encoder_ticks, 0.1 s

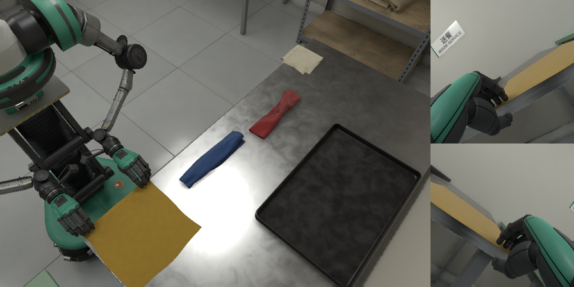R joints 27 44 -81 107 -58 -70 109, 448 -114 -2, 71 -1 -71, 71 0 71, 24, tips 15 28 125, 21 67 126, 4 67 126, -12 66 122, -28 68 109. L joints 21 42 -74 106 -61 -65 108, 451 101 -2, 71 -2 -70, -70 -1 -71, 23, tips 15 -29 124, 21 -67 126, 4 -68 126, -13 -66 122, -28 -68 109. Torso joints 291. Base. Camera 1024 -128 1042, -39 42 -82, 74 67 0
2357,2552,1124,3269,1386,1256,3288,24,15,28,125,21,67,126,4,67,126,-12,66,122,-28,68,109,2290,2520,1206,3256,1350,1306,3276,23,15,-29,124,21,-67,126,4,-68,126,-13,-66,122,-28,-68,109,291,0,0,2048

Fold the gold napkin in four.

2358,2556,1128,3280,1396,1255,3278,26,15,25,125,21,67,125,4,66,125,-12,69,122,-28,71,109,2290,2525,1210,3267,1360,1305,3267,27,15,-25,124,21,-69,125,4,-68,125,-13,-70,122,-28,-72,109,291,0,0,2048
